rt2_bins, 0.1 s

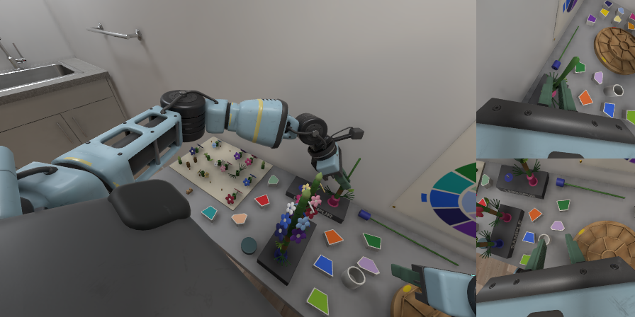R 473 -100 147, 41 28 -87, 56 -83 0, 38. L 639 75 123, 28 -62 -73, -92 -40 -1, 13. Base. Head 44 42. Camera 175 59 528, 53 52 -67, 70 -71 0

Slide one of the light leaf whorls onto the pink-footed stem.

0 128 128 128 128 128 128 167 128 128 128 128 128 128 202 128 128 128 128 128
